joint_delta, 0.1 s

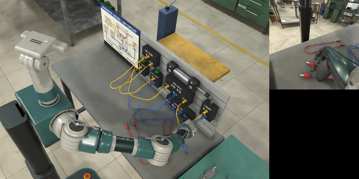R joints 71 41 -104 56 120 -95 -105, 445 -281 20, -38 -25 -89, -56 83 1, 11, tips 17 29 107, 18 65 108, 6 44 74, -10 40 66, -21 39 60. Torso joints 723. Base. Camera -71 -716 1277, 41 53 -74, 79 -61 0

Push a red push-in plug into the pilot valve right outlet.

R499500500500501501501501t500499500i500500499m500500500r500500500l500500500 B500500500
